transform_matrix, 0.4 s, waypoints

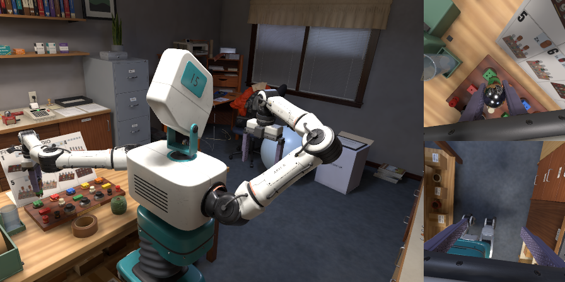R 339 -150 407, 0 0 -100, 0 -100 0, 128. L -167 748 127, 0 0 -100, 60 80 0, 40. Base. Camera -537 -629 884, 71 59 -37, 65 -76 5
right matrix: 1.000 0.000 0.003 0.339 0.000 -1.000 0.000 -0.150 0.003 0.000 -1.000 0.407; gripper: 0.128
left matrix: -0.796 0.605 0.001 -0.167 0.605 0.796 -0.001 0.748 -0.002 -0.001 -1.000 0.127; gripper: 0.040
base: 0.000 0.000 0.000

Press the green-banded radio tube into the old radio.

right matrix: 1.000 0.000 0.000 0.340 0.000 -1.000 0.000 -0.151 0.000 0.000 -1.000 0.406
left matrix: -0.791 0.611 -0.001 -0.166 0.611 0.791 0.003 0.748 0.003 0.001 -1.000 0.127; gripper: 0.030
base: -0.005 0.000 0.000
